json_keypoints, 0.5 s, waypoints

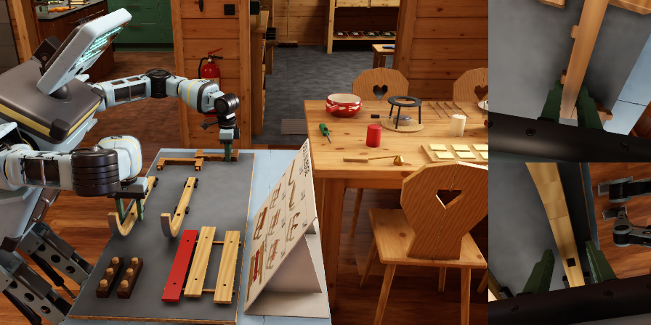R 334 -96 30, 0 2 -100, -100 1 0, 45. L 587 347 26, 0 -1 -100, 0 100 -1, 20. Base. Camera 746 -1314 777, -5 91 -42, 100 5 -1
{"right": {"points": [333.8, -97.8, 149.7, 366.4, -96.2, 29.7, 301.3, -95.4, 29.7]}, "left": {"points": [586.9, 347.4, 146.4, 586.8, 366.7, 26.3, 586.6, 326.7, 26.5]}, "base": [0.0, 0.0, 0.000]}

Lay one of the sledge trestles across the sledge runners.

{"right": {"points": [333.9, -98.9, 170.1, 366.7, -96.9, 50.1, 301.0, -96.6, 50.2]}, "left": {"points": [585.9, 348.9, 169.5, 585.7, 355.8, 49.2, 585.6, 334.4, 49.9]}, "base": [-0.1, -0.1, 0.000]}
